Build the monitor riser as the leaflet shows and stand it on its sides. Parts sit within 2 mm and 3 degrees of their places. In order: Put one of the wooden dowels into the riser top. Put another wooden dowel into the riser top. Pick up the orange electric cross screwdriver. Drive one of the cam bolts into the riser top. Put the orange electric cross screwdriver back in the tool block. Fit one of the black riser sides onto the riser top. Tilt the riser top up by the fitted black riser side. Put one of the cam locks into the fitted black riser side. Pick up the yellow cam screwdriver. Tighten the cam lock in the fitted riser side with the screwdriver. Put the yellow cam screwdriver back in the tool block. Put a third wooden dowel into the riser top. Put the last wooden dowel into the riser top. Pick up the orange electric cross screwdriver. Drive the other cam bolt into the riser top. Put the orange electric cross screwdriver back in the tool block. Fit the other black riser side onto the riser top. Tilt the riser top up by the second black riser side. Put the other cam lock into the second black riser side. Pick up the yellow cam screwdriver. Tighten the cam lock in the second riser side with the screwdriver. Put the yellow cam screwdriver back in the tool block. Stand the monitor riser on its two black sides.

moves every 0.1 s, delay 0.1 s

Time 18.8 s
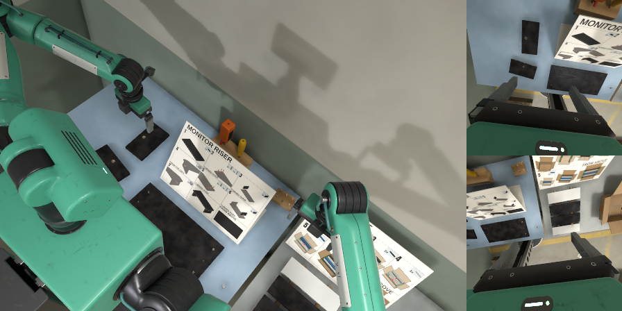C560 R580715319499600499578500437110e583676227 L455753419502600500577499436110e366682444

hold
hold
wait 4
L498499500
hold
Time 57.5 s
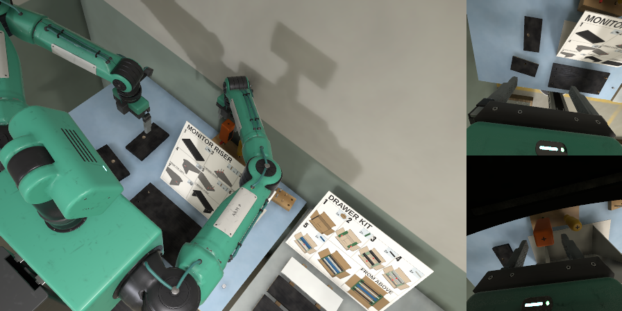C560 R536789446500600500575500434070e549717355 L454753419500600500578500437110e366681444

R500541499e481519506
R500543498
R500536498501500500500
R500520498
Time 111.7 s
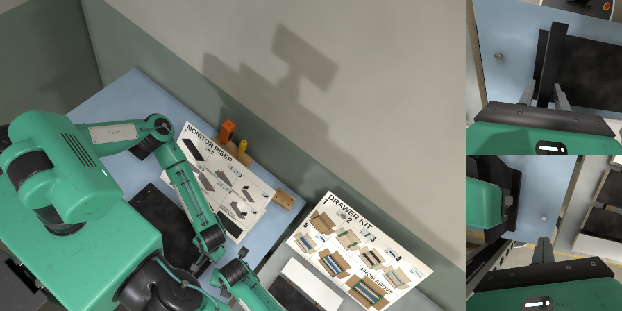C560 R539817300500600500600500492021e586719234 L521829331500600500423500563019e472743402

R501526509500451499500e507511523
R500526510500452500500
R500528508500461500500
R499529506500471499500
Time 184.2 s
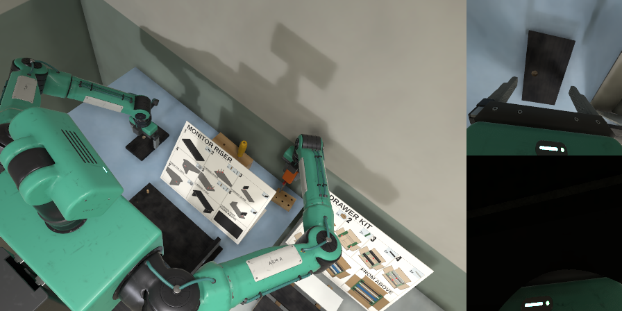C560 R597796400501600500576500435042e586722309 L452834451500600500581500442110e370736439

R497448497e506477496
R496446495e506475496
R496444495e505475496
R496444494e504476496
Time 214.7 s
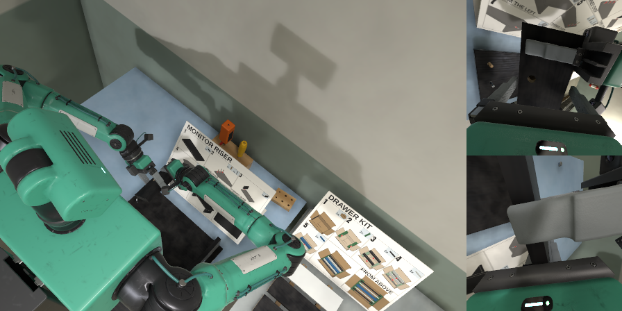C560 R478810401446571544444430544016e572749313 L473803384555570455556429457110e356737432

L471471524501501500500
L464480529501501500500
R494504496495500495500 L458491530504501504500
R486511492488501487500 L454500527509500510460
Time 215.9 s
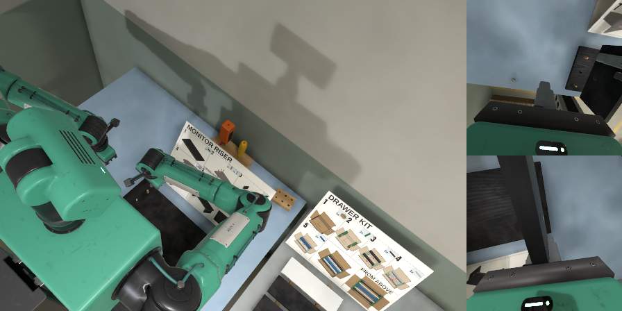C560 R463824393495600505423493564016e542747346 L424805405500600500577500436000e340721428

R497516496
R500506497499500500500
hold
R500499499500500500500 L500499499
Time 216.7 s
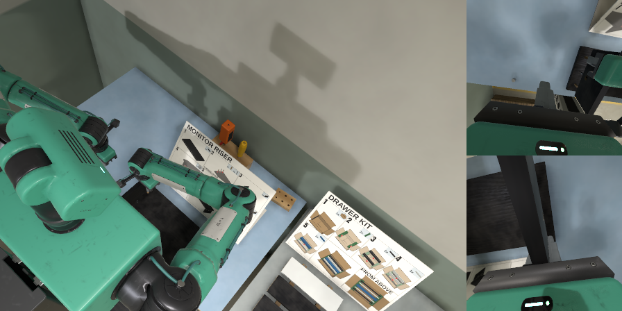C560 R461830392501600500423500564016e539749347 L424805405500600500577500436000e340722428

hold
hold
hold
R500501498 L503500482e509507504
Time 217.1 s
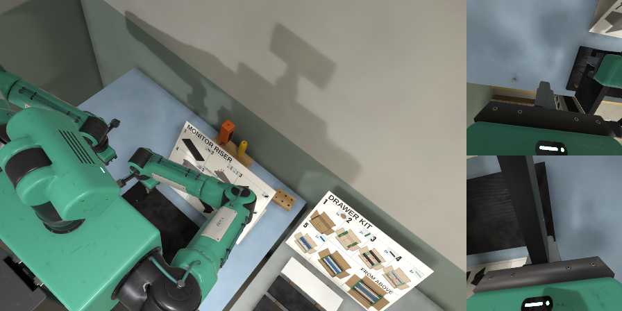C560 R461829392500600500423500564016e539749347 L424805404500600500577500436000e340722428

R500504498 L509500467
R501505498 L520500463
R501504498501500500500 L527500467
R501504499 L526500466
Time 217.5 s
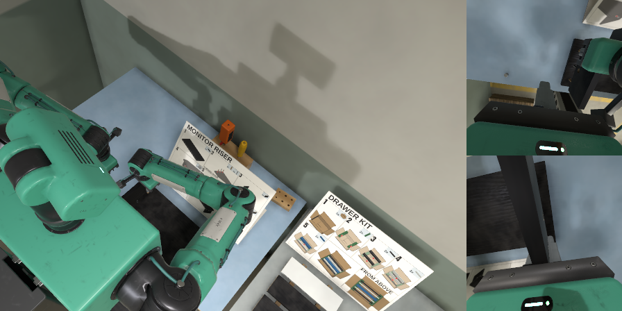C560 R461831392500600500423500564016e538750347 L428806395500600500577500436000e347729431

R500505499 L520499463
R499504499 L515499462
R499504498 L512500464e533527498
R500504498 L511502468
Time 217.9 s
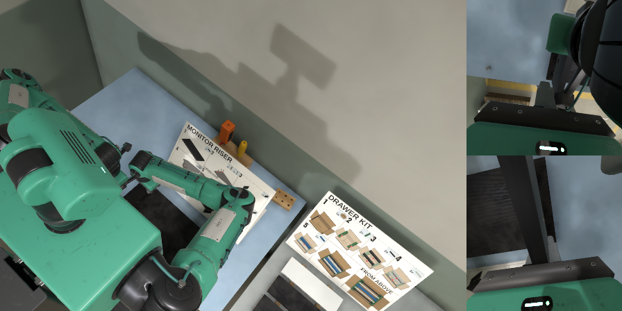C560 R462834392501600501423500564016e538751346 L439806378500600500577500436000e366747432

R500504498 L509505474
R500504499 L503510482
R500506499 L497512490
L496508496
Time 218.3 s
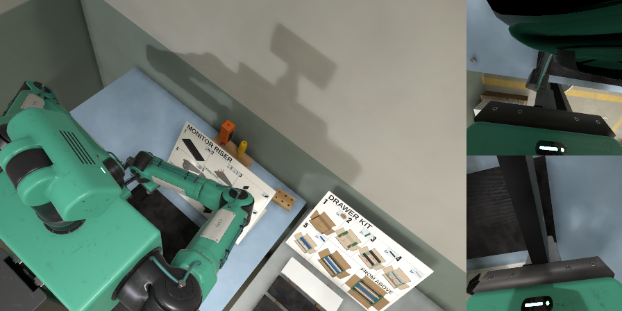C560 R462835392500600500423500564016e537751346 L442809370500600500577500436000e372753430

hold
hold
L500499499
R500505499 L500500499
R500507499 L500506499
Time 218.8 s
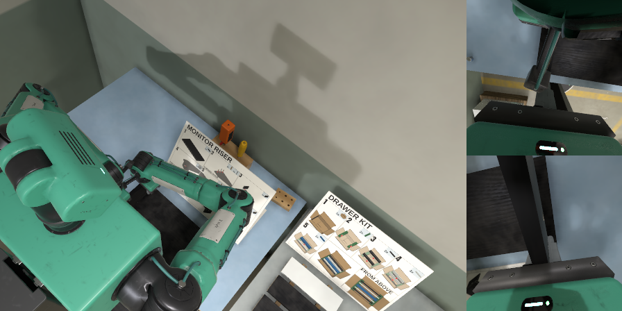C560 R462835392500600500423500564016e537751346 L441811369500600500577500436000e371754429

R500510499 L500512499
R500512499 L500511499
R500513499 L500508499
R500515499 L500508500
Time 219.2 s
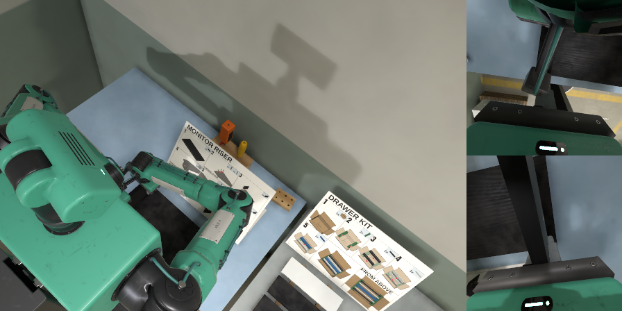C560 R462836392500600500423500564016e536752346 L441814369500600500577500436000e370755428

R500516499 L501510500
R500517499 L500511500
R500517499 L501512500
R500519499 L501513500
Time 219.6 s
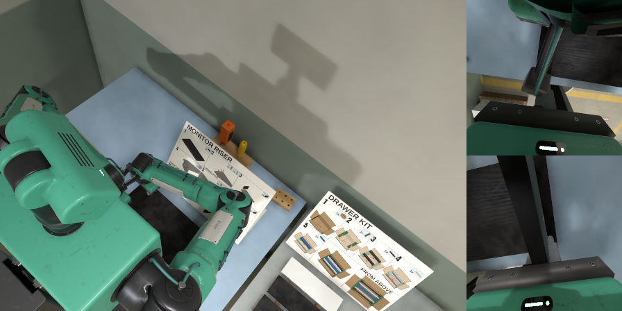C560 R462838392501600500423500564016e536753346 L441816369500600500577500436000e370755428

R500520499 L501515500
R500522499 L501517500
R500523499 L501518500
R500522499
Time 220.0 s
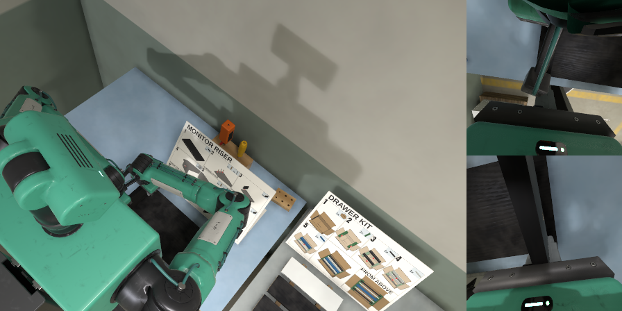C560 R462839392501600500423500564016e535753345 L441817369500600501577501436000e370755427

L501517500
hold
hold
R500517499 L500512500
R500511499 L500508499
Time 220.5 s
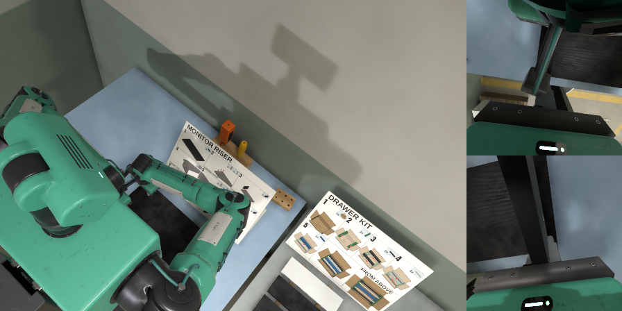C560 R462839392501600500423500564016e535753345 L441817369499600501577501436000e370756427

R500505499 L500503499500500500500e503500501
R500500499500500500522 L500497500
R500499499 L498484508
L494472518
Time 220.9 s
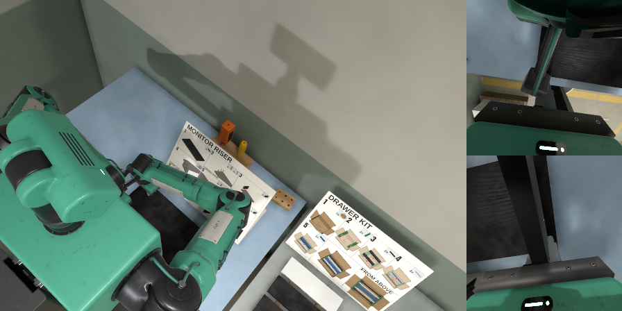C560 R462839392501600500423501564033e536754345 L440817369499600501577501436000e370754429

L485477531
R500499498 L476490540
L468496543501499500500
R499498497 L463498538501497500500
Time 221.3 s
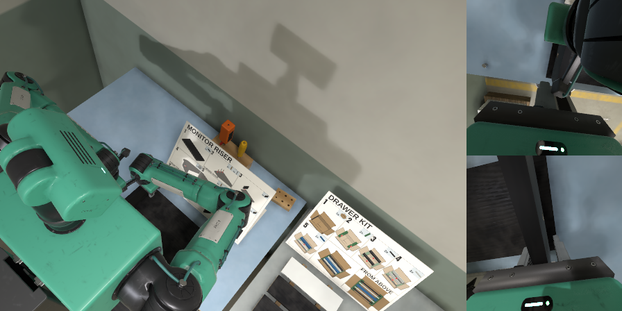C560 R461839392501600500423500564038e536753345 L434809381499600501577501436000e358742431

R492492489 L462503530500490500500
R485485480 L462509523500482500530
R480482475 L461517520500470500500
R481483476500500501462 L462522519500460500500
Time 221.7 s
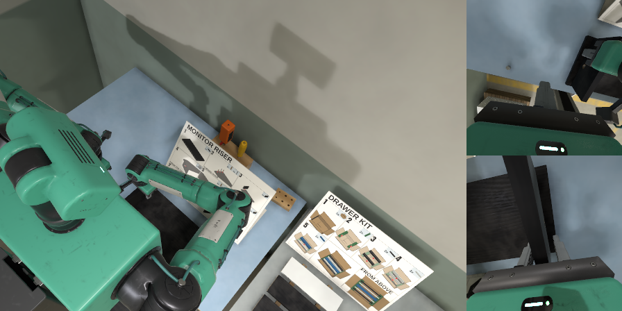C560 R458835388501600500423500564038e536753345 L418810395500600501585501447008e338723426

R488489485 L463526517500455500500
L465527514500454500500
R500500498 L466527514500453500500
R500500499 L468527513500455500500
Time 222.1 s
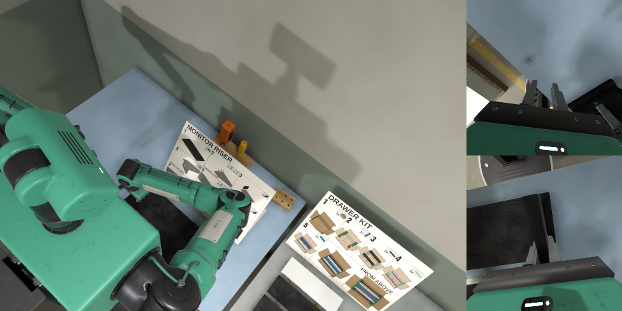C560 R453831381500600500423500564016e536753345 L400822403500600500599500516030e327712419

L473529510500463500500
L481528506500474499500
L490519503500486499500
R500499499
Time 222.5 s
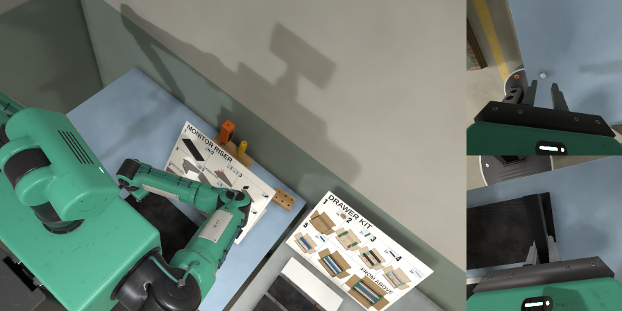C560 R453831381500600500423500564016e536753345 L390833407500600500581500558030e326712418

R501492498502501502500
R502483497504501504500
R504476495505500506500e520490495
R505472494506500507500
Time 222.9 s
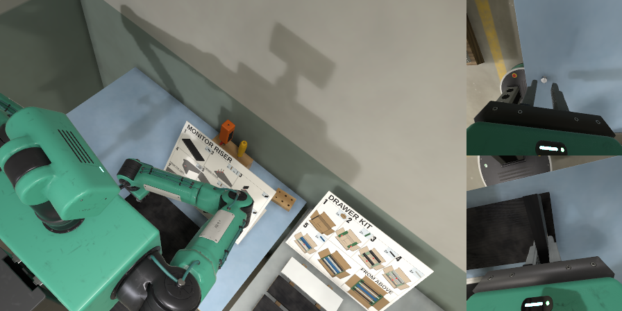C560 R454826381497600503423496564016e541751344 L389834408500600500579500561030e326713418

R506466492507500508500
R509460490509500510500
R512457489509500511500
R514457487509500511500
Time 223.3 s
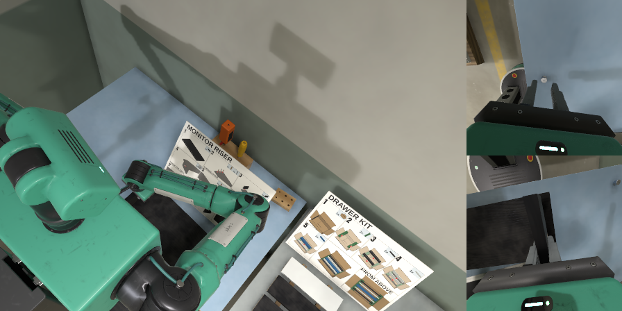C560 R456814378486598512424482563016e550747340 L389834408500600500579500561030e326713418

R515458485509500511500
R516459484509500511500
R517462483509500511500
R519462482509500511500
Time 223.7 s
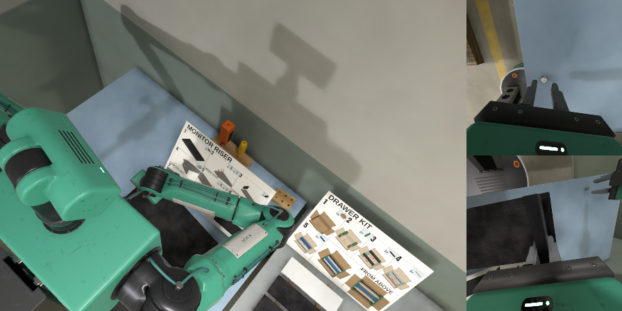C560 R464795372470592526430460559016e570741324 L389834408500600500579499561030e326713418

R520464481509500511500
R519467481509500510500
R512479487505500506500
hold
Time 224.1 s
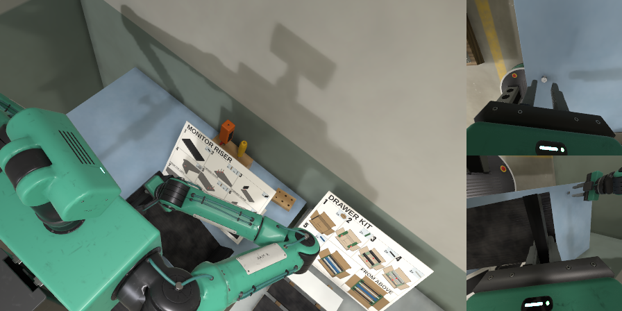C560 R472780365457583536436444553016e581736308 L389834407500600500579500561030e326713418

R500499499
hold
R500498499501500501500
R500498498501500501500
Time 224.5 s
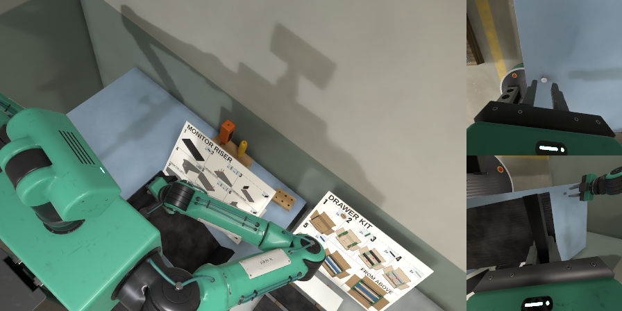C560 R472780366457582536437443553016e581737308 L389835408500600500579500561030e326713418

hold
R500498498
hold
hold
hold
